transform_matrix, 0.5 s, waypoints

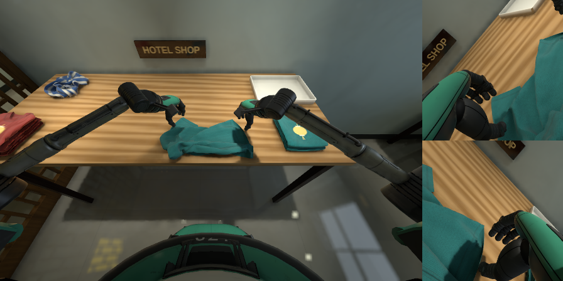R 527 -134 902, 9 3 -100, 97 24 10, 48, tips 15 16 125, 21 78 125, 4 79 126, -13 79 122, -28 80 110. L 539 139 910, 10 -5 -99, -91 41 -11, 48, tips 15 -15 124, 21 -78 125, 4 -79 125, -13 -79 122, -28 -81 109. Base. Head 0 48. Camera 117 0 1323, 60 0 -80, 0 -100 0
right matrix: -0.245 0.965 0.092 0.527 0.969 0.244 0.027 -0.134 0.004 0.096 -0.995 0.902; gripper: 0.048; thumb: 0.015 0.016 0.125; index: 0.021 0.078 0.125; middle: 0.004 0.079 0.126; ring: -0.013 0.079 0.122; little: -0.028 0.080 0.110
left matrix: -0.408 -0.907 0.101 0.539 -0.913 0.406 -0.045 0.139 0.000 -0.111 -0.994 0.910; gripper: 0.048; thumb: 0.015 -0.015 0.124; index: 0.021 -0.078 0.125; middle: 0.004 -0.079 0.125; ring: -0.013 -0.079 0.122; little: -0.028 -0.081 0.109
base: 0.000 0.000 0.000
head: 0.001 0.839

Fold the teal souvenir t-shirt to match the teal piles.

right matrix: -0.430 0.902 0.028 0.600 0.903 0.430 0.019 -0.091 0.005 0.034 -0.999 0.861; index: 0.021 0.079 0.125
left matrix: -0.695 -0.719 0.030 0.627 -0.719 0.694 -0.027 0.143 -0.001 -0.040 -0.999 0.865; index: 0.021 -0.079 0.125
